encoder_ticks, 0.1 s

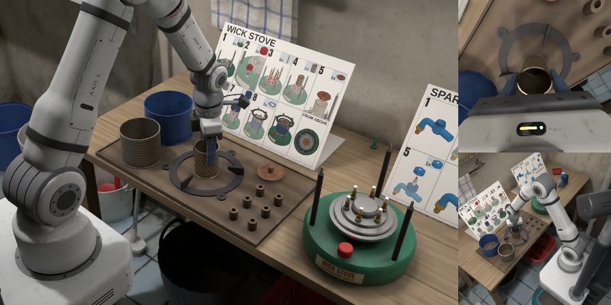R joints -2 29 118 1 32 37, 520 18 75, 1 1 -100, -58 -81 -1, 64. Torso joints 487. Base. Camera -295 -703 884, 63 50 -60, 64 -76 4
2025,2377,3394,2057,2417,2469,64,487,0,0,2048

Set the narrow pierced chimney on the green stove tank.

2027,2355,3392,2059,2439,2465,54,487,0,0,2048
